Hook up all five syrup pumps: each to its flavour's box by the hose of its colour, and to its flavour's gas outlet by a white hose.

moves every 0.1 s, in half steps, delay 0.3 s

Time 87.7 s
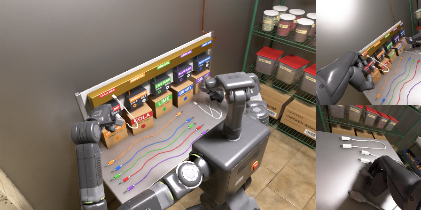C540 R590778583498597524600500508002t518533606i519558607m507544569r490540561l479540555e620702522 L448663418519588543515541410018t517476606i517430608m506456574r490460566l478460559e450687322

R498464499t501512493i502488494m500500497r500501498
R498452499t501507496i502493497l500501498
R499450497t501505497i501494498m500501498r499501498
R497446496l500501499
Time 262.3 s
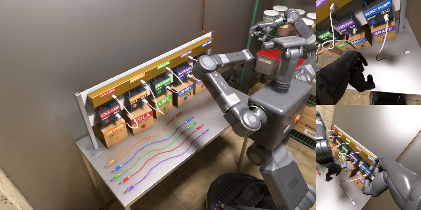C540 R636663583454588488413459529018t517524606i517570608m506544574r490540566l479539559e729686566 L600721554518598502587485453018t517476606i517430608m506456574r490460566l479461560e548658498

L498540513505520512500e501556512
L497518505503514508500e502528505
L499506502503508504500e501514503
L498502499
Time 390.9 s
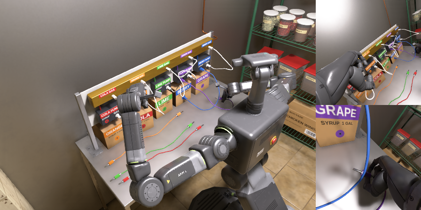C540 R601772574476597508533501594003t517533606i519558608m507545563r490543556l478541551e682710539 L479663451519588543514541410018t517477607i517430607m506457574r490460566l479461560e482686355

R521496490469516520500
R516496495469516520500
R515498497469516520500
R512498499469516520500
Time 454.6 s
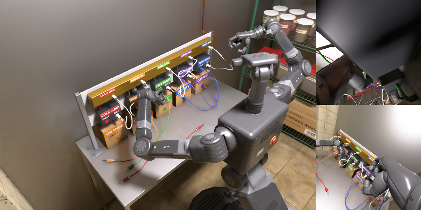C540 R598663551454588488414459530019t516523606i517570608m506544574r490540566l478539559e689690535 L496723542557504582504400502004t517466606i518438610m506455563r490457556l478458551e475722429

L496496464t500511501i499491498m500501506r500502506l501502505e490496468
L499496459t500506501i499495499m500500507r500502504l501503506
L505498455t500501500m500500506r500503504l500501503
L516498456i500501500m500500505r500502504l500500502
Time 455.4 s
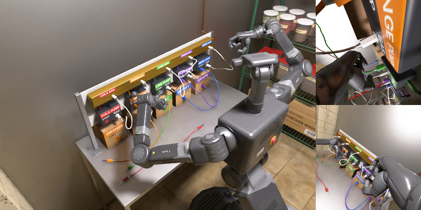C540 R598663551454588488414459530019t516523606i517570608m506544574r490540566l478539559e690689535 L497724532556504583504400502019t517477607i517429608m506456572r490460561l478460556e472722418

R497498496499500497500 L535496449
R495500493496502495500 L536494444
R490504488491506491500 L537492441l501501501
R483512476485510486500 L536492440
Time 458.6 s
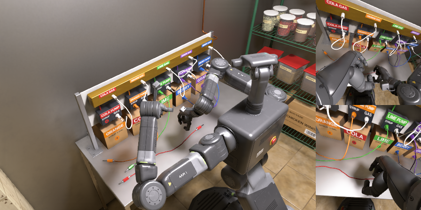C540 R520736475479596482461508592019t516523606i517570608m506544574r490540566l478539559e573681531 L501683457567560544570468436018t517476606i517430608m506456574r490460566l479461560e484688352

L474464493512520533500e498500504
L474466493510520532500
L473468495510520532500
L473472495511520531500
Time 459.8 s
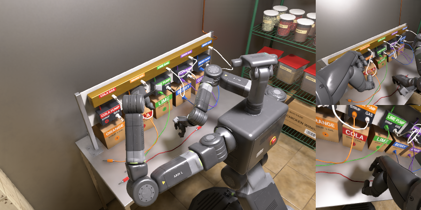C540 R514741472477597492469500595019t516523606i517570608m506544574r490540566l478539559e566684523 L482666451533586540535528411018t517476606i517430608m506456574r490460566l479461560e477692361

L499492502504508513500
hold
L503498504501502503500
L504498502
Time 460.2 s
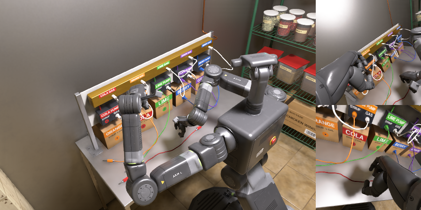C540 R514741472477597492469500595019t516523606i517570608m506544574r490540566l478539559e566684523 L479664450521588543518540410018t517476606i517430608m506456574r490460566l479461560e477693362

hold
hold
hold
R502500501
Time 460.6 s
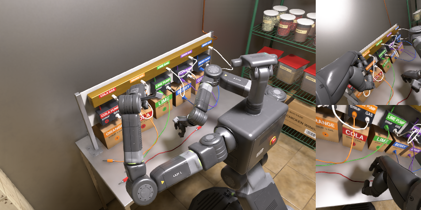C540 R514741472477597492469500595019t516523606i517570608m506544574r490540566l478539559e566684523 L479663450519588543515541410018t517476606i517430608m506456574r490460566l479461560e477693362

R503500504 L504498506
R504500505 L505496507
hold
hold
hold
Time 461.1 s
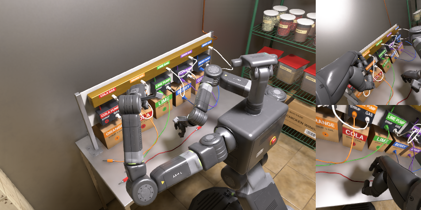C540 R514741472477597492469500595019t516523606i517570608m506544574r490540566l478539559e566684523 L479663450519588543515541410018t517476606i517430608m506456574r490460566l479461560e477693362

hold
B500504500
B500511500
B500518500
R496500498 B499525501
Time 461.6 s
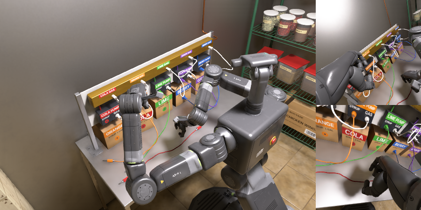C540 R515741473477597492469500595019t516523606i517570608m506544574r490540566l478539559e566684523 L479663451519588543515541410018t517476606i517430608m506456574r490460566l479461560e476694363

B499533501
B499539501
B499543500
B499547501
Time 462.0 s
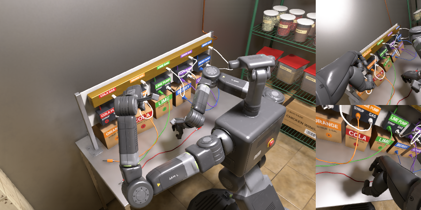C540 R511741469476597492469500595019t516523606i517570608m506544574r490540566l478539559e560684518 L476663448519588543515541410018t517476606i517430608m506456574r490460566l479461560e471693358

B499551501
R502498501 B499554501
B499555501
B499556501
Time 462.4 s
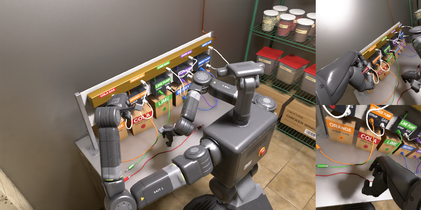C540 R495741455477597492468500595019t516523606i517570608m506544574r490540566l478539559e546684506 L460663433519588543515541410018t517476606i517430608m506456574r490460566l479461560e457693345

B499555501
B499554501
B499551501
B499547501
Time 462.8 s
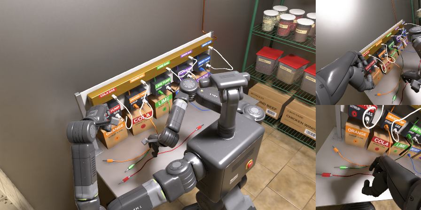C540 R477741439477597492468500595019t516523606i517570608m506544574r490540566l478539559e528684490 L442663417519588543516541410018t517476606i517430608m506456574r490460566l479461560e439693329

B500543501
B500537500
B499532500
B499525500
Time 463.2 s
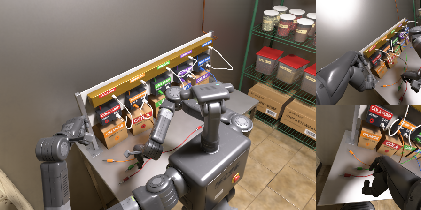C540 R460741424477597492468500595019t516523606i517570608m506544574r490540566l478539559e511684475 L425663401518588544516541410018t517476606i517430608m506456574r490460566l479461560e422694314

B500518501
B500511501
hold
hold
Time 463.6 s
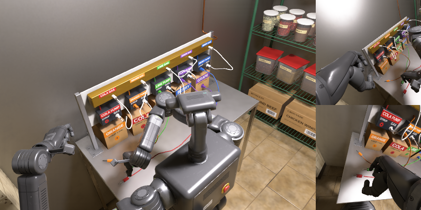C540 R449741414477597492468500595019t516523606i517570608m506544574r490540566l478539559e500684466 L414663392519588544516541410018t517476606i517430608m506456574r490460566l479461560e412694305

R494502515 B500500500
R478508529
R464516544e510530516
R454522559e515544523
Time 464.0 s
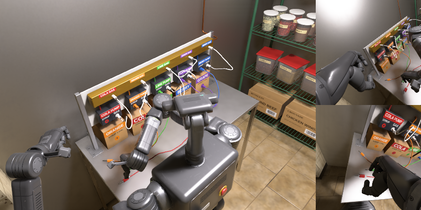C540 R447741412477597492468500595019t516523606i517570608m506544574r490540566l478539559e498684464 L412663390518588544516541410018t517476606i517430608m506456574r490460566l479461560e409694303

R450526571e521558529
R447528576e519550523
R447532576e518552518
R445534575e512542511
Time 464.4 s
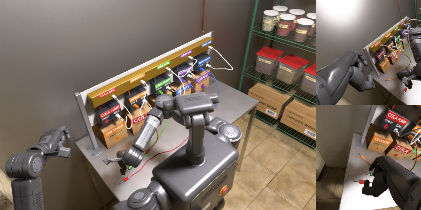C540 R440744421477597492468500595019t516523606i517570608m506544574r490540566l478539559e501689468 L412663390518588544516541410018t517476606i517430608m506456574r490460566l479461560e410693302

R447540572e509546505
R450544566e505552496
R460552556e504552493
R472552542e504552488
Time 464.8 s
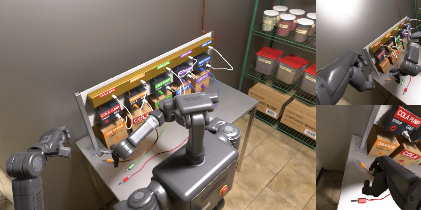C540 R429751437477597492468501595019t516523606i517570608m506544574r490540566l478539559e504699472 L412663390518588543516541410018t517476606i517430608m506456574r490460566l479461560e410694302

R484544526e501542489
R494532512e498528490
R499518502
hold
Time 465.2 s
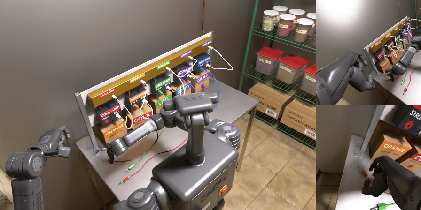C540 R420762448477597492468501595019t516523606i517570608m506544574r490540566l478539559e506710471 L412663390518588543516541410018t517476606i517430608m506456574r490460566l479461560e410693302

R503498499500502500500
hold
hold
R505504507500506500500
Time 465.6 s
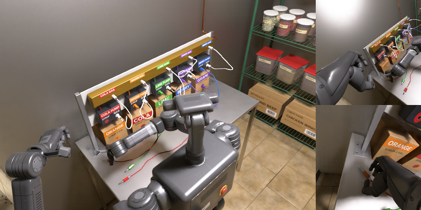C540 R418767450477597492468500595019t516523606i517570608m506544574r490540566l478539559e506714470 L412663390518588544516541410018t517476606i517430608m506456574r490460566l479461560e410694303

R506510514502512501500
R506514514502516501500
R506514510500518500500
R505514507500518500500
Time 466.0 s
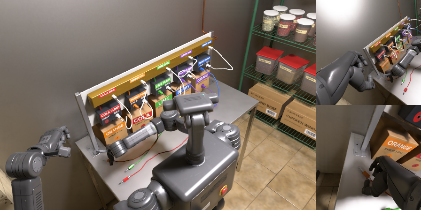C540 R419767450477597492470500595019t516523606i517570608m506544574r490540566l478539559e506714470 L412663390518588544516541410018t517476606i517430608m506456574r490460566l479461560e410694303

R504516506500518500500
R502522505500516500500
R500530504500512500500
R500530504500508500500
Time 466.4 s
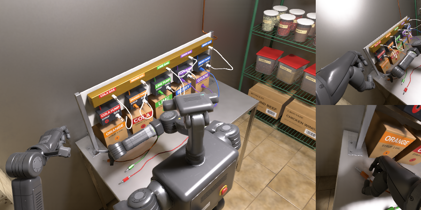C540 R420771453476597496482500598019t516523606i517570608m506544574r490540566l478539559e505716468 L412663390518588544516541410018t517476606i517430608m506456574r490460566l479461560e410694303

R501526503
R500514500
hold
R502500501
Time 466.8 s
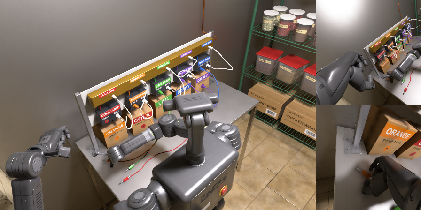C540 R419776454476597498491500600019t516523606i517570608m506544574r490540566l478539559e504720465 L412663390518588544516541410018t517476606i517430608m506456574r490460566l479461560e410694303

Rt501501501
hold
Rt501505500i500495500
hold
Ri501495500
Ri501495500
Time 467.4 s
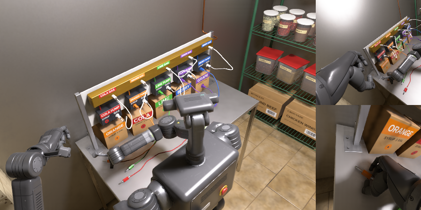C540 R419778454476597498491500600018t517524606i517570608m506544574r490540566l478539559e504721464 L412663390518588544516541410018t517476606i517430608m506456574r490460566l479461560e410694302

Rt500502500i501495500
Ri500495500
Rt500503500i500495500
Rt500501500i500498499
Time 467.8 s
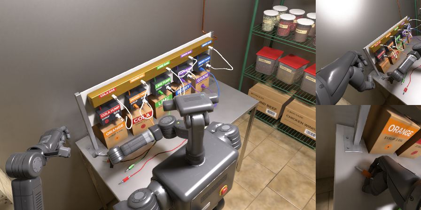C540 R419778454476597498491500600011t517528606i518564608m506544574r490540566l478539559e504721464 L412663390518588544516541410018t517476606i517430608m506456574r490460566l479461560e410694302

Rt500507497i501493496m500500498r500500498l501500499
Rt501513494i502488493m500500497r500500497l501500497
Rm500500497r500500497
Rt501506497i501494497m500500497r500500497l501500497
